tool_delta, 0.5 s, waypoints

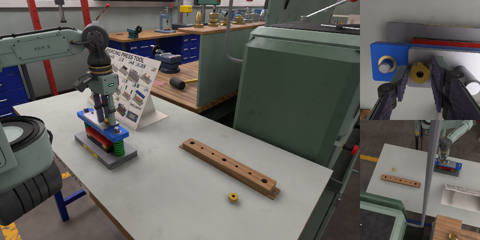R -226 339 645, 0 100 0, -77 0 64, 30. Base. Camera 485, 1 47 88, 100 -2 0

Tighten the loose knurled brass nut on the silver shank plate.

R500500500500500373500
